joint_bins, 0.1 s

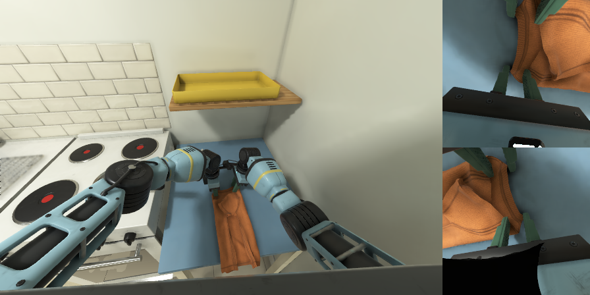R joints 53 -1 -23 49 32 -91 -77, 538 -91 817, -8 27 -96, 99 11 -5, 27. L joints 82 -3 -112 42 101 -63 -41, 522 4 814, -6 -9 -99, -99 -9 6, 27. Torso joints 514. Base. Head -3 40. Camera 101 -4 1448, 76 -4 -64, -5 -100 0

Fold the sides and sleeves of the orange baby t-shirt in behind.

128 128 127 129 127 128 129 52 128 129 128 129 128 128 129 47 128 128 128 128 128 128
